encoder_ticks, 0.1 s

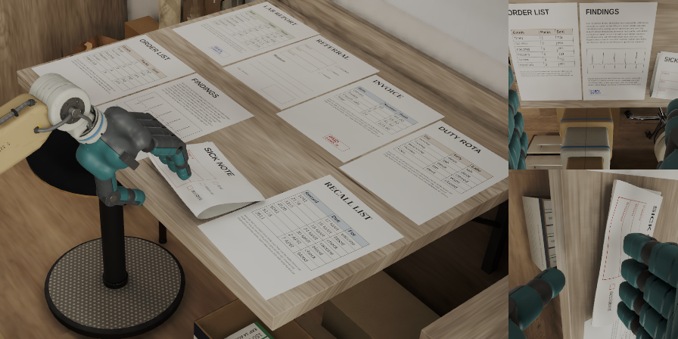R joints -14 19 120 16 -67 6, 448 -336 812, 61 0 -80, 80 0 61, 60, tips 0 -45 180, 43 41 184, 14 41 184, -14 41 184, -43 41 184. L joints 79 -8 44 12 -116 120, 638 -49 1089, 0 0 -100, 0 -100 0, 156, tips 0 97 180, 43 -93 183, 14 -93 183, -14 -93 183, -43 -93 183. Torso joints 561. Camera -188 -1362 1728, 52 61 -60, 79 -62 5
1889,2261,3411,2226,1286,2112,60,0,-45,180,43,41,184,14,41,184,-14,41,184,-43,41,184,2948,1959,2546,2184,733,3418,156,0,97,180,43,-93,183,14,-93,183,-14,-93,183,-43,-93,183,561

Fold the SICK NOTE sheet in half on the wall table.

1896,2245,3408,2209,1274,2113,60,0,-44,180,43,41,183,14,41,183,-14,41,183,-43,41,183,2947,1959,2547,2184,733,3418,156,0,97,180,43,-93,183,14,-93,183,-14,-93,183,-43,-93,183,561
